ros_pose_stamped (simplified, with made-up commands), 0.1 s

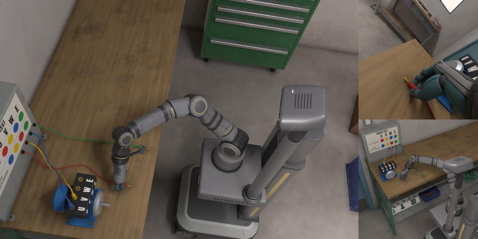R 495 260 13, 1 0 -100, 2 100 0, 8, tips 13 29 104, 19 49 105, 5 49 105. Base. Camera 319 751 1285, -1 -55 -84, -99 -12 9
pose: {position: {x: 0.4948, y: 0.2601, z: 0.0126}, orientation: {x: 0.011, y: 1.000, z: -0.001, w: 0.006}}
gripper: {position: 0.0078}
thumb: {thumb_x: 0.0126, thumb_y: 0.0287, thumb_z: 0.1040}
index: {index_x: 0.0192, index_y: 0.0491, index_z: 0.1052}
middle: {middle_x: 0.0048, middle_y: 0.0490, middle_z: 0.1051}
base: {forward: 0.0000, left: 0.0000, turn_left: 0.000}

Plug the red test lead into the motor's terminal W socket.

pose: {position: {x: 0.4918, y: 0.2610, z: 0.0325}, orientation: {x: 0.004, y: 0.998, z: 0.009, w: 0.063}}
gripper: {position: 0.0000}
thumb: {thumb_x: 0.0144, thumb_y: 0.0447, thumb_z: 0.0981}
index: {index_x: 0.0182, index_y: 0.0404, index_z: 0.1022}
middle: {middle_x: 0.0045, middle_y: 0.0418, middle_z: 0.1020}
